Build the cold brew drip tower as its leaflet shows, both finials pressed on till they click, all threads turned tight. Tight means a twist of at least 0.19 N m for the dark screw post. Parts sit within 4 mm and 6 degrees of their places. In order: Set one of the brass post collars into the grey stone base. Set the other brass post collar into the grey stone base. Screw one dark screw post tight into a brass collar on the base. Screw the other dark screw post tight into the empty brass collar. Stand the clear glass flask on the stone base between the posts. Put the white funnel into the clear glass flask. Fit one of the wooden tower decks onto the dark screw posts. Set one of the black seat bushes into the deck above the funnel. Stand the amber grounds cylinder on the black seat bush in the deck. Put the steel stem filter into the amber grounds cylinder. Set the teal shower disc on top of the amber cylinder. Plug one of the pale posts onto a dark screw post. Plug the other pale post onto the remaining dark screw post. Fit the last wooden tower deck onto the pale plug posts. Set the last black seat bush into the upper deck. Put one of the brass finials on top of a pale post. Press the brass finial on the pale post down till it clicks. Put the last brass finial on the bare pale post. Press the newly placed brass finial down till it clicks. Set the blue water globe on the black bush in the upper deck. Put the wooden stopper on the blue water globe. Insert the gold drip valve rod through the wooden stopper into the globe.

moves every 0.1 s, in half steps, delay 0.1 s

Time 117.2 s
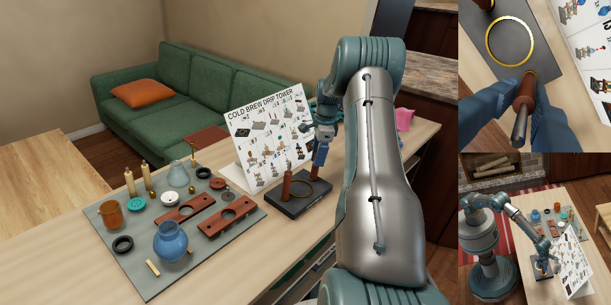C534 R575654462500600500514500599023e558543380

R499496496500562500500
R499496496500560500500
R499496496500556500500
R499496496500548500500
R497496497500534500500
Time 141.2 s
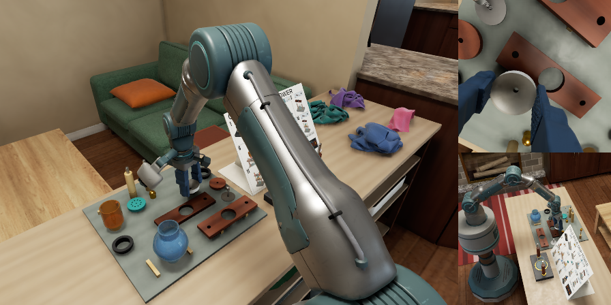C534 R464664431499600501452500412054e501534366

R617444512499486498500
R617442512502486499500
R615442512502484499500
R615440512501484497500
R615440512499484498500
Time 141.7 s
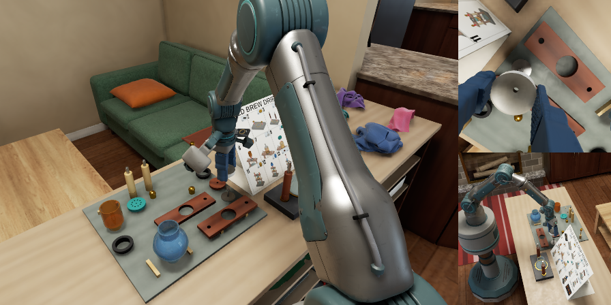C534 R497649434498600502465501406054e519521363

R614440510499484498500
R614440510501482497500
R612438511501484497500
R612440511502484499500
R614448510500486500500
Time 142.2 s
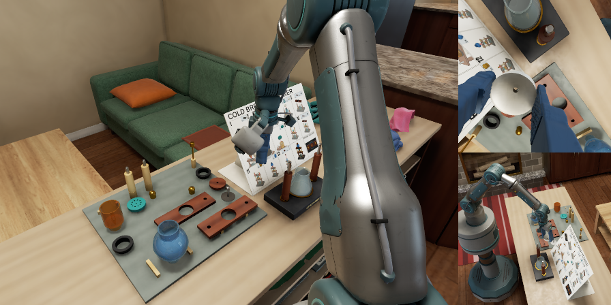C534 R526634437499600502480501402054e534513358

R614470510499488498500
R609494512501488497500
R588538508501490497500
R564570505502492499500
R536584501
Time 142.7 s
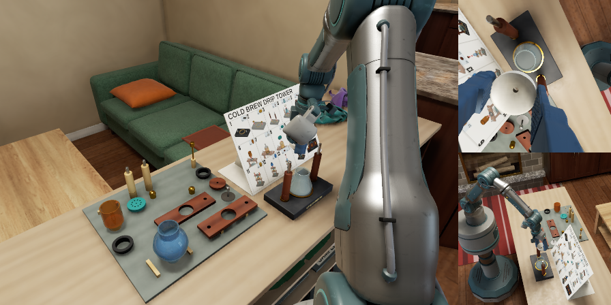C534 R554630440498600502491502400054e547513358

R517576501502496499500
R504556499
R499538498
R499518496
hold
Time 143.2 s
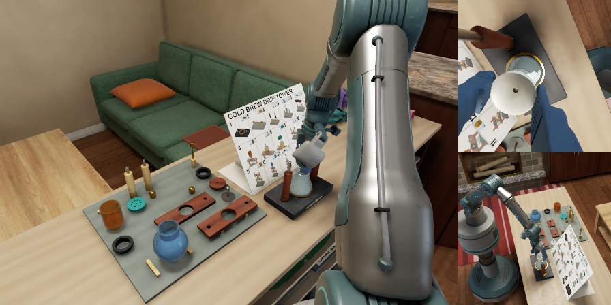C534 R559647440498600502494502400054e551521366

hold
hold
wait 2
R497498497
hold
R497496497
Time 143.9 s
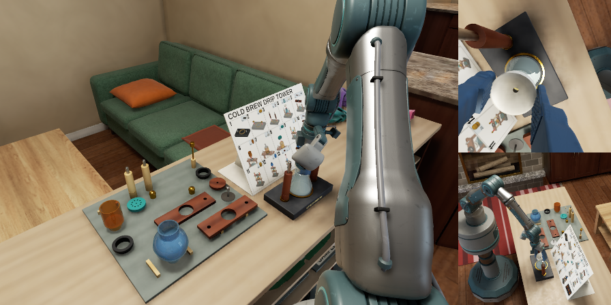C534 R559649440498600502494502400054e551521366

hold
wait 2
R499500498
R499504498
R499506498
R499508498
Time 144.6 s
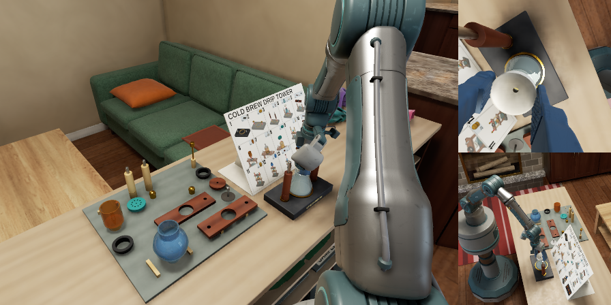C534 R559649440498600502494502400054e551522366

R499508498
R499508498
R499506498
R499506496
R499508496
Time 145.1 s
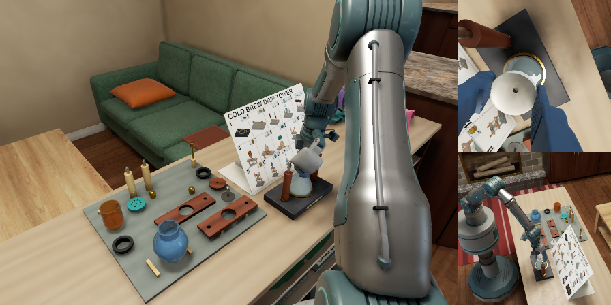C534 R559652440498600502494502400054e551523368

R499508496
R499508498
R499508498
R501506497
R499496498
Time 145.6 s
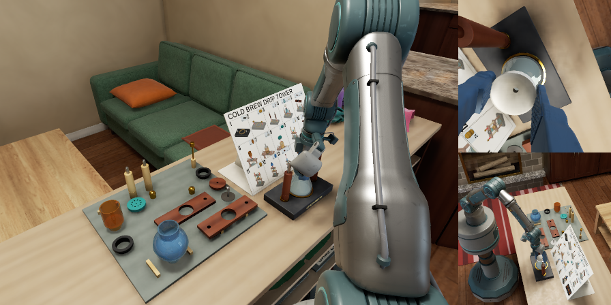C534 R559654440498600502494502400054e551524369

hold
hold
hold
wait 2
R501498496500500500513
hold
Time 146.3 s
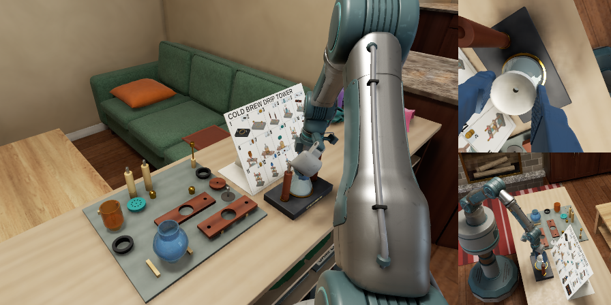C534 R559654440498600502494502400054e551524369

hold
hold
hold
hold
R499492496
R498486494
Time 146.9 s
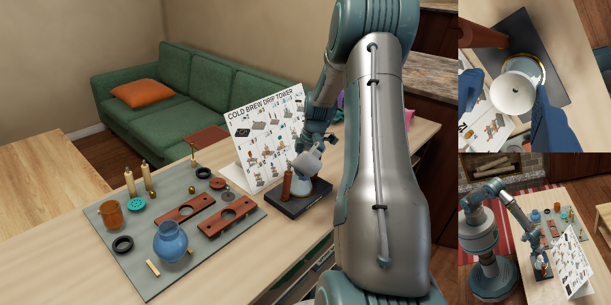C534 R559654440498600502494502400067e551524369

R496470495
R497452497
R494422495500494500500
R489400491498486501506
R473394479497480499500
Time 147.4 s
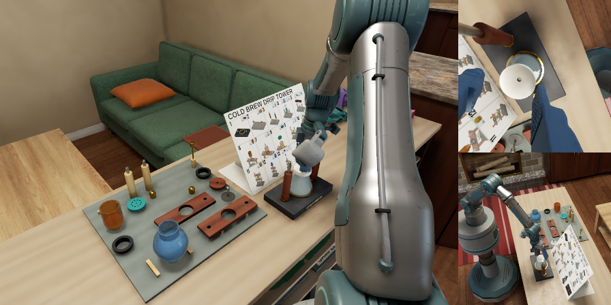C534 R558642440498600502497502400067e550519364

R452408467496476499500
R426448450495470497500
R410486440495466497500
R402526436493462498500
R405546438493460498500
